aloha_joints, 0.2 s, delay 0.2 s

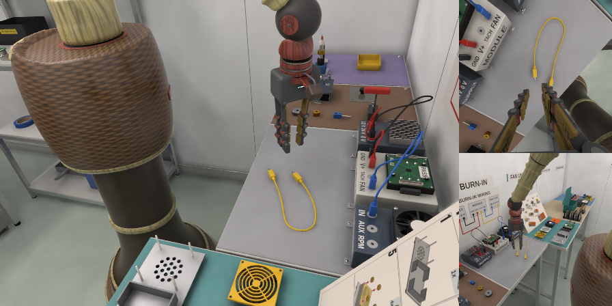R joints 34 18 67 59 5 39 -142, 506 -298 104, -2 7 -100, -97 -25 0, 29. Torso joints 427. Base. Camera 350 -932 541, 1 81 -58, 99 -8 -10
[0.585, 0.317, 1.177, 1.023, 0.081, 0.675, -2.474, 0.22, 0.427, 0.000, 0.000, 0.000]

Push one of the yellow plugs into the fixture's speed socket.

[0.630, 0.522, 1.122, 0.883, 0.078, 0.666, -2.517, 0.22, 0.427, 0.000, 0.000, 0.000]
